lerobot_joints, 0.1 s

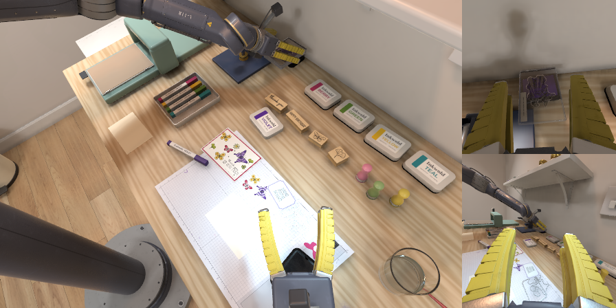R joints 23 29 -13 73 152 -80 111, 647 -228 182, 34 93 14, 94 -34 1, 82. L joints 66 24 -94 50 35 -48 -83, 889 317 52, 75 23 -62, 29 -96 0, 102. Camera 553 -367 671, 5 52 -85, 94 -33 -14
{"right_j1.pos": 23.0, "right_j2.pos": 29.1, "right_j3.pos": -13.0, "right_j4.pos": 73.1, "right_j5.pos": 151.9, "right_j6.pos": -79.6, "right_j7.pos": 111.0, "right_grip.pos": 74, "left_j1.pos": 66.5, "left_j2.pos": 23.7, "left_j3.pos": -94.4, "left_j4.pos": 50.2, "left_j5.pos": 35.0, "left_j6.pos": -48.3, "left_j7.pos": -83.2, "left_grip.pos": 93}

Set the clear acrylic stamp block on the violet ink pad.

{"right_j1.pos": 23.0, "right_j2.pos": 29.2, "right_j3.pos": -13.0, "right_j4.pos": 73.2, "right_j5.pos": 151.9, "right_j6.pos": -79.5, "right_j7.pos": 111.0, "right_grip.pos": 74, "left_j1.pos": 68.1, "left_j2.pos": 28.6, "left_j3.pos": -94.3, "left_j4.pos": 63.4, "left_j5.pos": 36.6, "left_j6.pos": -57.9, "left_j7.pos": -77.8, "left_grip.pos": 93}
